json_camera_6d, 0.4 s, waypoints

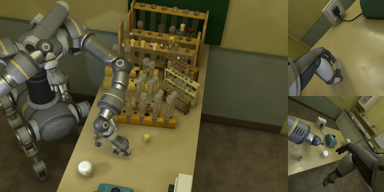R -362 -23 1656, -2 71 70, 50 62 -61, 81, tips 13 -11 103, 20 89 104, 5 90 105, -9 34 56, -18 33 51. L -108 284 1821, -3 71 70, -97 -19 16, 11, tips 14 -22 91, 15 -54 91, 5 -36 57, -8 -35 50, -18 -34 45. Camera 1501, 3 -71 -70
{"right": {"position": [-0.362, -0.023, 1.656], "rotation": [0.868, -0.334, 0.367, 0.496, 0.617, -0.611], "gripper": 0.081, "thumb": [0.013, -0.011, 0.103], "index": [0.020, 0.089, 0.104], "middle": [0.005, 0.090, 0.105], "ring": [-0.009, 0.034, 0.056], "little": [-0.018, 0.033, 0.051]}, "left": {"position": [-0.108, 0.284, 1.821], "rotation": [-0.244, 0.674, -0.697, -0.969, -0.188, 0.157], "gripper": 0.011, "thumb": [0.014, -0.022, 0.091], "index": [0.015, -0.054, 0.091], "middle": [0.005, -0.036, 0.057], "ring": [-0.008, -0.035, 0.050], "little": [-0.018, -0.034, 0.045]}}

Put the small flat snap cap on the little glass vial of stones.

{"right": {"position": [-0.362, -0.022, 1.656], "rotation": [0.868, -0.334, 0.367, 0.496, 0.617, -0.611], "gripper": 0.081, "thumb": [0.013, -0.010, 0.103], "index": [0.020, 0.089, 0.104], "middle": [0.005, 0.090, 0.105], "ring": [-0.009, 0.034, 0.056], "little": [-0.018, 0.033, 0.051]}, "left": {"position": [-0.115, 0.281, 1.825], "rotation": [-0.244, 0.676, -0.695, -0.969, -0.191, 0.154], "gripper": 0.008, "thumb": [0.013, -0.023, 0.089], "index": [0.015, -0.050, 0.090], "middle": [0.005, -0.036, 0.057], "ring": [-0.008, -0.035, 0.051], "little": [-0.018, -0.034, 0.045]}}
